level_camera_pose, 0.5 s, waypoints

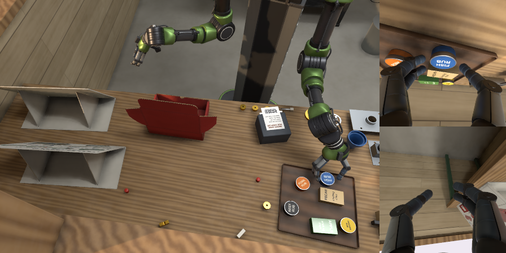R -321 974 979, -58 81 -7, 10 -1 -99, 39, tips 0 -29 146, 12 28 147, -12 28 146. L 497 1016 359, -2 85 -53, 100 0 -5, 65, tips 0 42 146, 12 -41 147, -12 -41 147. Base. Camera 1057, -4 86 51, 100 4 0
R420743495442581493510499401039t500500500i500500500m500500500 L624754340498585447600500495065t500500500i500500500m500500500 B500500500

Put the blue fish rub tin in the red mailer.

R420744495442581493510499401039 L624758340498585447600500495064t500498500i500502500m500502500
